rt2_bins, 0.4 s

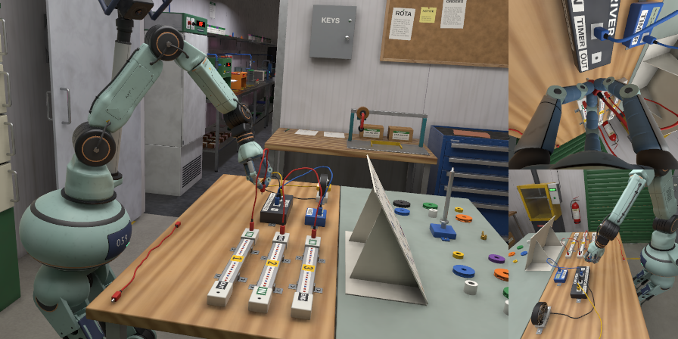R 461 224 125, 44 -23 -87, 73 -47 50, 5, tips 0 -7 144, 11 3 146, -12 4 145. Base. Camera 754 -1245 561, -21 95 -25, 97 23 5

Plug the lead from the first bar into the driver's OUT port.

0 157 132 106 112 113 137 255 128 128 128 128 129 128 129 128 128 128 128 128
